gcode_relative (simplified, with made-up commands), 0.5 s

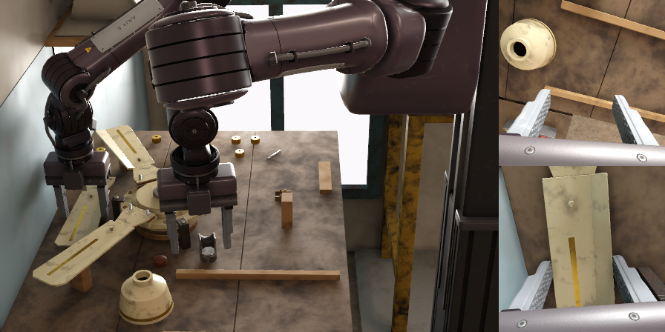R 603 -106 12, 0 0 -100, -100 0 0, 65. L 346 169 143, 0 -1 -100, -98 -18 0, 67. Base. Camera 196 1172 861, 6 -86 -50, -100 -5 -3

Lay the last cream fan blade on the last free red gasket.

T1 G91 G1 X-4.0 Y23.6 Z25.7 A0.0 B0.0 C0.0 S52.4
